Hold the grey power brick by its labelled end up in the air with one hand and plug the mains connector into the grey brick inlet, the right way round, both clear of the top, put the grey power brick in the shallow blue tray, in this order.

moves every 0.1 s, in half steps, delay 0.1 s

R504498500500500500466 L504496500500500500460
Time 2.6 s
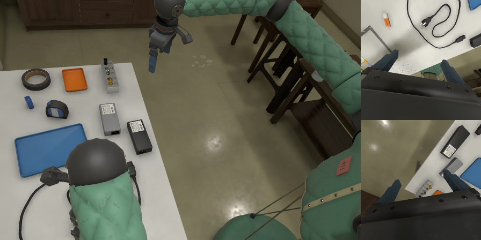C551 R513663436500600500461500408110e623625497 L487655299500600500539500592110e544617187

R498500498498502500500 L505500509500502500460
R490504495496506498500 L506504519500506500460
R477512490494512495500 L508514537500510500461
R462522482493518493500 L514526558500516500500
R448530477489524489500 L519538574500522500500
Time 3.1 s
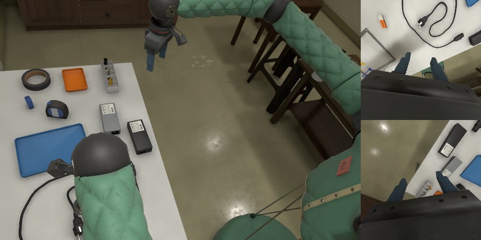C551 R507666433504600496452498412076e617627494 L489659306500600500547500588052e540617192

R440534472485528488500 L522542585500524502500e455498564
R437538468485530488500 L523548591500528502500e453498572
R439540470485530488500 L523550593502528500500e452506574
R441544470485532486500 L523554589502528500500e452514580
R441548470485532486500 L522558585500528500500e454518578
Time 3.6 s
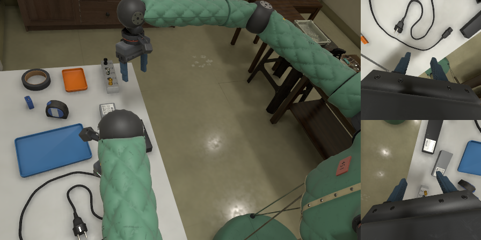C551 R490678425513597480429495429076e601635482 L494673330500600500567500574052e529618208

R443552470485532488500 L522562585500528500500e456520580
R448556473485530488500 L520568580502528500500e460524578
R454562475485530488500 L519574574502528500500
R460564478485532488500 L518576564502526502500
R472564483487530489500e464550456 L515576552502524502500
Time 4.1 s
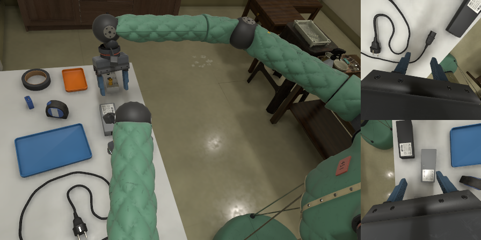C551 R475695418517591462411497454076e590647470 L498693351500600500584500553052e520624227

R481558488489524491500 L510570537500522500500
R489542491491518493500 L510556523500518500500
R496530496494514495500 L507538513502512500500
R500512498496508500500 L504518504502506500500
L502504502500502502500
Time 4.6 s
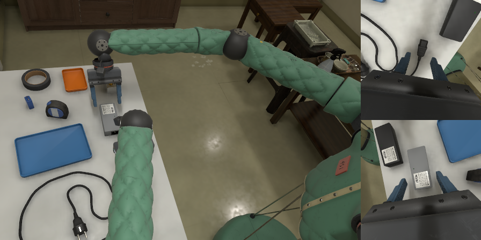C551 R471706415515587452405500469076e588655468 L500707357500600501591499541052e517631233

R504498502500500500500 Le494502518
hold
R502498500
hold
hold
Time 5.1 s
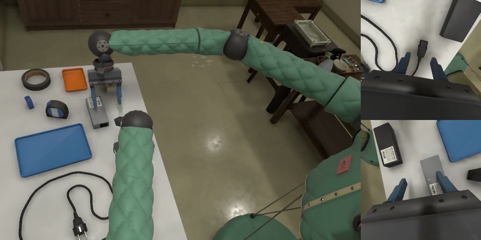C551 R471707416516587452405500469076e588654467 L500708357500600500591500541052e517630233

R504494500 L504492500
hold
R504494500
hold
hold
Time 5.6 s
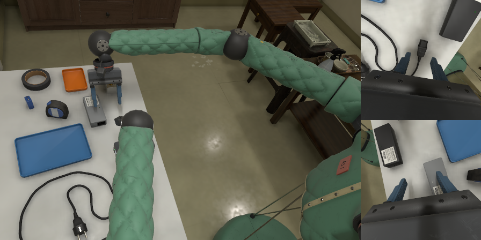C551 R472706416516587452405500469076e588654468 L500707357499600501591500541052e517630233

R493500507504498502500 L504502502
R479500514510496505500 L504508502
R459502524519492508500 L504518500
R445506531525488511500 L504524500
R445508531525488511500 L504528500
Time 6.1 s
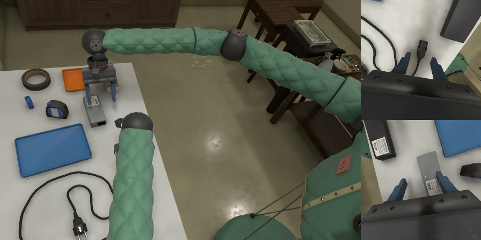C551 R463708420513592464407499463076e582651459 L500711357500600500591500541052e517632233

R455512526523492508500 L502528502
R474520518516494506500 L504526502e494518518
R491528509508496505500e473516453 L506522503e496514518
R500536504504500502500e480522462 L504518502
R502536502 L502512502
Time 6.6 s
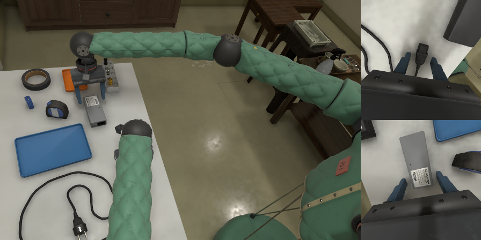C551 R455715425511597476409500459076e576651451 L500719357500600500591500541052e516635235

R504528500 L502508500
R504516500 L502506500
R504504500
hold
hold
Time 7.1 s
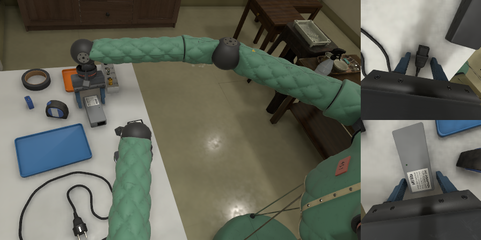C551 R455720424511597477409500459076e576653450 L500721357500600501591500541052e516636235

R504496500500500500460 L502496500500500500460
R504498500500500500460 L502496500500500500460
R504498500500500500460 L502496500500500500460
R504496500500500500460 L504496500500500500460
R504496500500500502460 L504498500500500500473
R504496500500500502490
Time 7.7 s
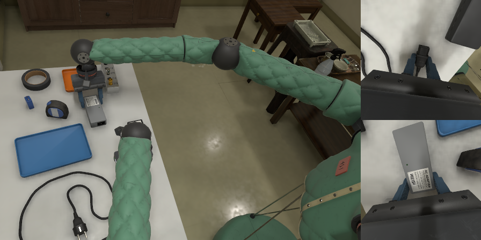C551 R455720424511597477409500459058e577653451 L500721357500600501591500541026e516636235

R504496500500500500490
R502496500500500500490
hold
R504496500
hold
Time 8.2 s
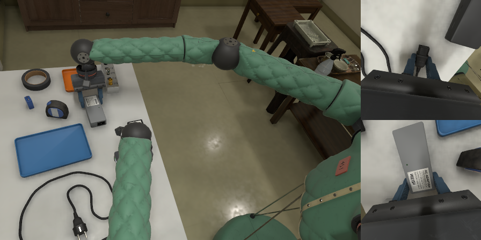C551 R455720424511597477409500459058e576653450 L500721357500600501591500541026e516636235

hold
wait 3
R506494501
hold
hold
hold
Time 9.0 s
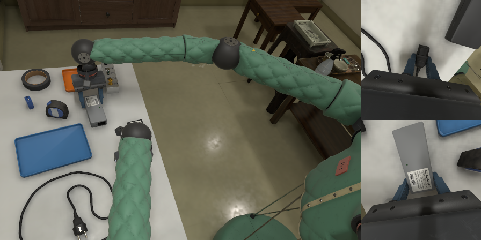C551 R455720425510597476409500459058e577653451 L500721357500600501591500541026e516636235

R504482500 L502486500
R504468500 L500470500
R506450499498502498500 L498452504501502506500
R510438497496504496500 L495440506501504512500e499476508
R515432495497508494500 L487432505502506520500e501466506
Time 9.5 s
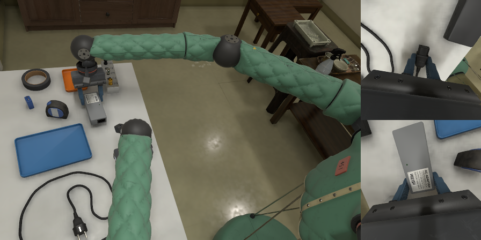C551 R456713424511596476408501460058e577649452 L499714358497600501592502540026e517632234

R519432494497512492500 L483432506503508526500e501470506
R519434492495514489500 L477434508503508532500e502474504
R519436492493514489500 L475436508502510536500e504470504
R521442490493514489500e486488479 L475438508504510537500e504476502
R521444492495514487500e488484481 L477440510505510535500e504478500
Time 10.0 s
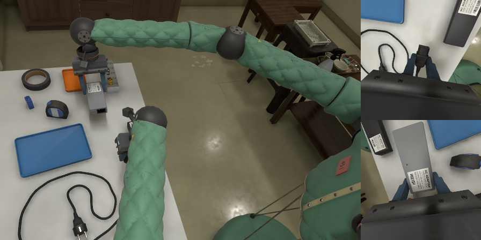C551 R460696422516594471404507471058e579642455 L493697359469595506590527533026e519622231

R521444492495514487500e490488477 L475440510504510537500
R521450490495514489500e490494481 L477444510504510537500
R521448490495514489500 L477444510504512537500
R521452492495514489500 L479448510503512534500
R521454492495514489500 L477450508503510534500
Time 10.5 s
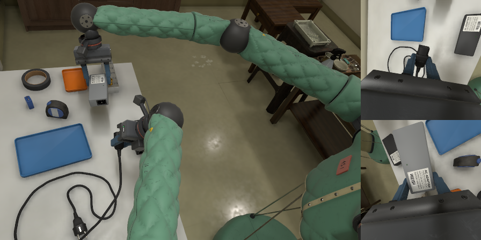C551 R465682419521591465403516484058e580637457 L486681362441579514580555526026e521615229

R521456492493516487500 L479450510504510537500
R521458492493516487500 L479452510504510537500
R521458492495514489500 L479452510504510537500
R521460490495514489500 L481452510504512537500
R521462490495514489500e493494487 L481454510504512537500
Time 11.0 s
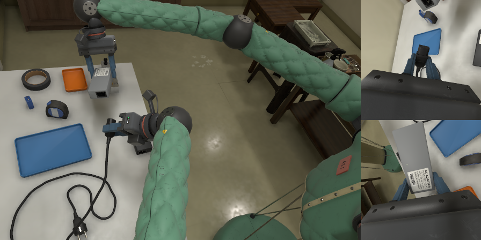C551 R470672417525587458404526497058e582635460 L479669364420555524559578522026e522614227

R521462492493514489500 L481456510504510537500e498512500
R521464492493514489500 L483458508504510537500e498512500
R521468492495514489500 L483460510504512537500e498514500
R519470492495514489500 L485464511504512537500e496520500
R519470490493516489500 L485464511504510537500e494522501
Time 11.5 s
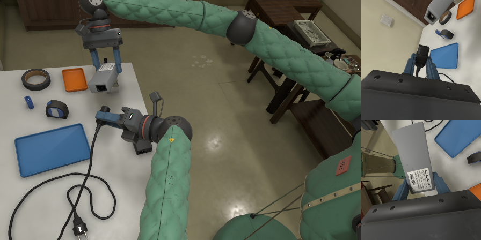C551 R474663414527582451407536509058e585632463 L473658367409524535532592520026e522616224

R519472490493516489500 L485466511504510537500e493522505
R519476492495514489500 L487468511504510537500e493524505
R519476490495514489500 L487468511504512537500e493526505
R519476490495514489500 L487470511504512537500e493524505
R519478490495514489500 L489474511504510537500
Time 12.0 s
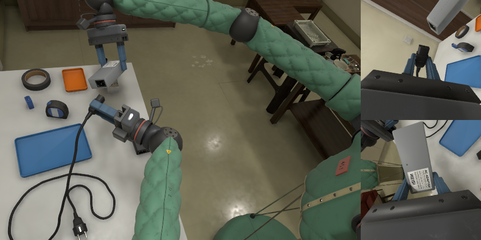C551 R479657411528577443414546520058e588632467 L469650369411492544502597523026e522621223

R519480490493514489500 L489476511504510537500
R517482490493514489500 L489476511504512537500
R517484488495514489500 L491478511502512536500e490524515
R517484488495516489500 L491480511504510537500e488524523
R517486490495516489500 L493480511504510537500e487524525
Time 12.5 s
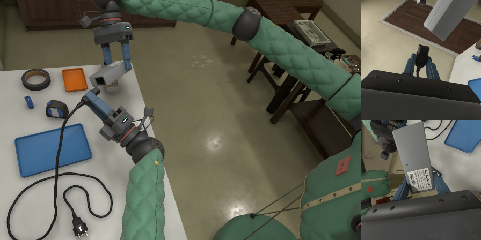C551 R483653407527572436423556530058e592633472 L465644372424461552472592528026e520627225

R517490490493514489500 L495484512504510537500e487526529
R517490488493514489500 L495486514504512537500e487522531
R517490490495514489500 L495488514503512534500e487520533
R515490489495512491500 L495488512503510532500e486516535
R513490489495510493500 L497490508503508528500
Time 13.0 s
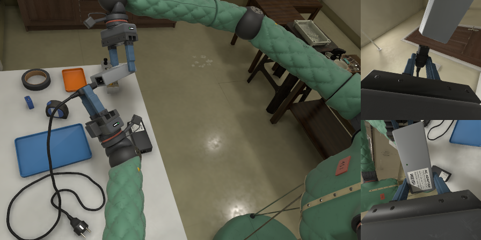C551 R487652404525566429434565537058e595635476 L462641375447437556447577536026e518630229

R509492493496508496500 L499492506502506520500
R506494497498506498500 L502494504501504512500
R506494499
R506494501498500500500 L504496502500500502500
hold
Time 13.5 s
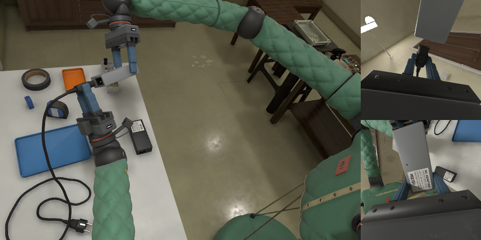C551 R488651402524564427438568540058e596635477 L462640376458430557439569539026e517631232

hold
hold
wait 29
L514494505500498504500
L521494508501498506500
L519496510
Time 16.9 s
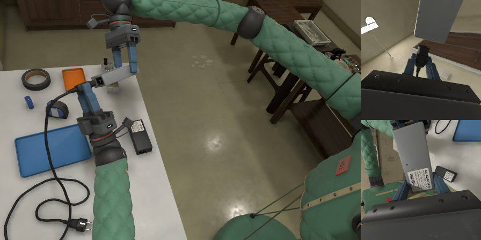C551 R488651402524564427438568539058e596636477 L463640377458429556437567539026e517632232

L515496512
L513496509500500502500
L511498509
L509498509e494500521
R502496500 L509498509
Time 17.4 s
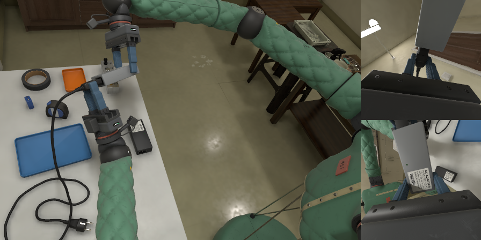C551 R488651402524564427438568539058e596636477 L466641379459428556436566539026e517632234

R500494498498502502500 L511498509498500502500
L511498509
R500494496 L515500512498502502500
R499494494498502502500 L517500516
R497494494 L515500516498504502500
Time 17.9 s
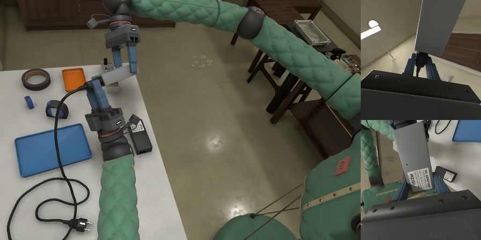C551 R488652402524564427438568539058e596636477 L467641381459428556436566539026e516632236

R497494492496504502500 L517500516
R497492488 L520500518496504502500
R495492487 L522502520
L522502520
R495492485496506504500e485504486 L522502520496506504500
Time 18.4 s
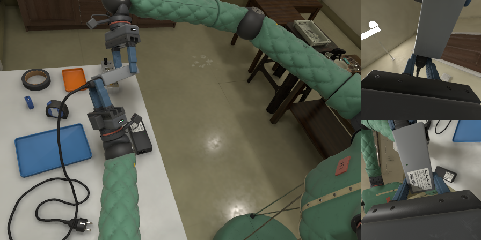C551 R488652403524564427438568539058e596636477 L468641382459428556436567539026e516633237

hold
R495492485 L520500518
R497494488498502500500 L513500511496504502500
R499492492500502500500 L506496503498502502500
R501494494500500500500 L500494496e497502512
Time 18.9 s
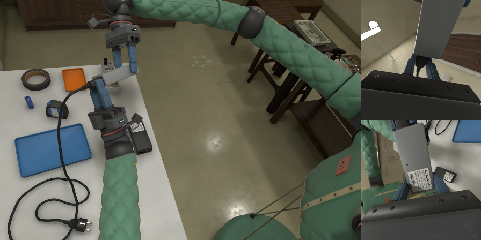C551 R488651403523563426438568539058e597635478 L468641382459428556436566539026e516633236

R504496498500500500500 L497494494500502500500e497502512
R506496503 L498494496500500500500
hold
hold
hold
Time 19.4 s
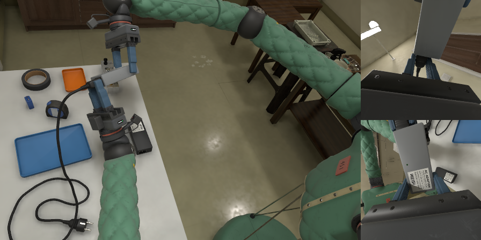C551 R488651402523563426438568539058e597635478 L468641382460428556436566539026e516632236

L502496500
L504498504500498500528
hold
L504496502500500500500
hold
L504496498
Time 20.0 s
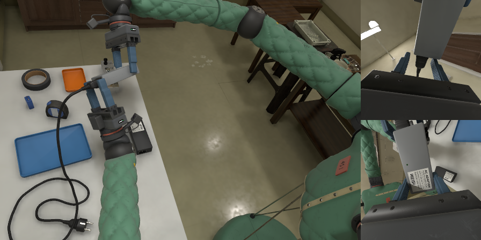C551 R488652402523564427438568540058e596635477 L468641382459428556436566539054e516632236

L503500492
L504506484
L507514471
L512518457e506510477
L516518445e509508471
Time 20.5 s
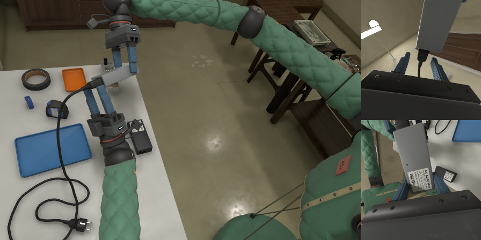C551 R488652402523564427438568540058e596635477 L469645375459428556436567539054e518633231

R502494500 L518514443
R494498495502500504500 L517508453
R483506490505500507500 L511506469
R466516481509502509500 L507500487
R449526471515504512500 L504498498
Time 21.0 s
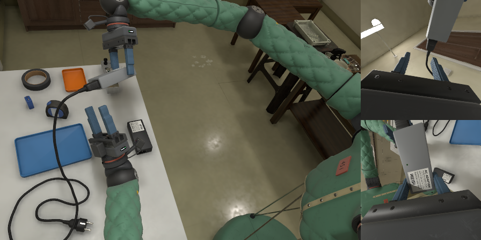C551 R483654400521568430436564543058e593634474 L472648365459428556436567539054e521635221

R435536463519504516500
R428544459522504520500e441492426
R430552457524504520500e443494424 L504496500
R434556459524506520500e447502426
R437564466524506520500e451510429
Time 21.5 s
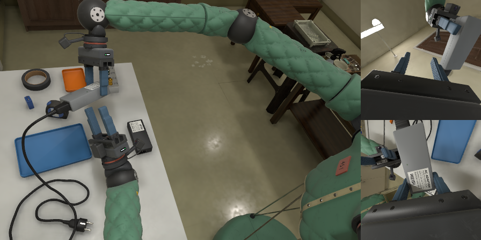C551 R464668389507584446430543558058e582631459 L472648365459428556436566539054e521635221

R442570472524504520500e455512431
R452576477524504520500e460520440
R458582480524506520500
R465584484524506520500 L504496502
R471588489522504518500
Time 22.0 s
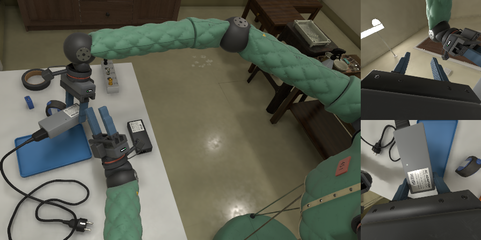C551 R450691383489594468429515568058e575633448 L472648365459428556436566539054e521635221

R481588492519502516500e474536459
R486590495515502514500e478538464
R494576499509502509500
R500566498506500505500
R502546500
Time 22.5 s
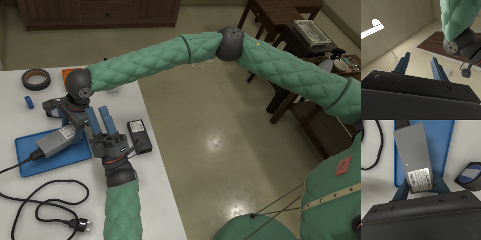C551 R446714381480596480429500571058e572640444 L472648365459428556436566539054e521635221

R502526498
R504512500
R504502500
R504498502
hold
hold
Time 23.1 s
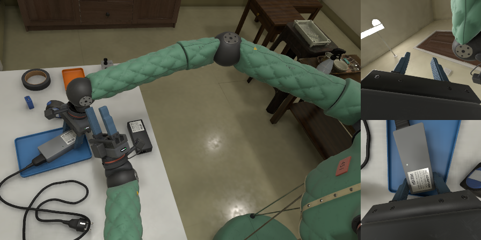C551 R446719381480596480429500571058e572643443 L472648365459428556436566539054e521635221

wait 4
R504500500500500500518
hold
R502498500
hold
R504490500
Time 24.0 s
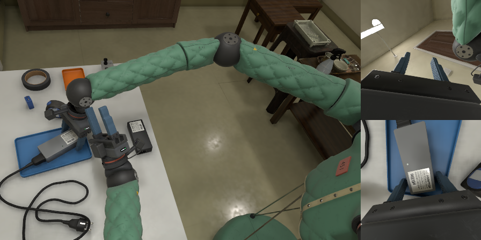C551 R446719381480596481429500571076e572643443 L472648365459428556436567539054e521635221

R504480500
R504462502 L504496502
R506440503e495482487
R512422505e499466494
R517414508
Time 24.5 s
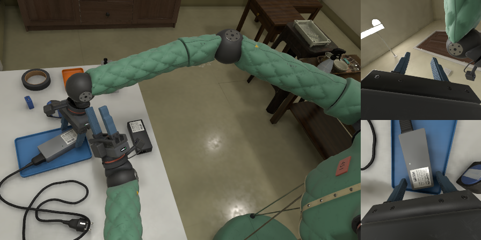C551 R446710382480596480429500571076e573636445 L472648365459428556436566539054e521634222

R521412510
R521414510
R519428508
R516448506e499486494
R510470505e495492487
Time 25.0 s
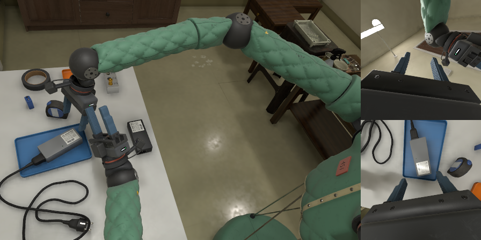C551 R451689384480596480429499571076e577626450 L472648365459428556436566539054e521635222

Re490506483
R504494500 L502496500
hold
hold
hold
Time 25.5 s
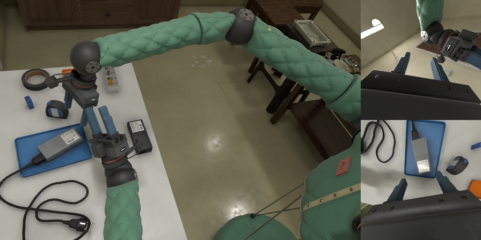C551 R451687384480596481429500571076e577624450 L472648365459428556436566539054e521635222

hold
hold
hold
hold
hold
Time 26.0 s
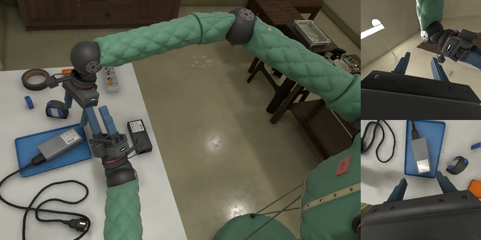C551 R451687384480596481429500571076e577624450 L472648365459428556436566539054e521635221

hold
hold
hold
hold
hold
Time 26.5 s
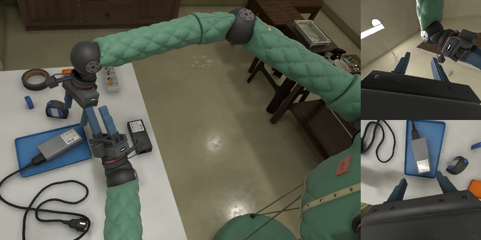C551 R451687384480596481429500571076e577624450 L472648365459428556436566539054e521635221

done
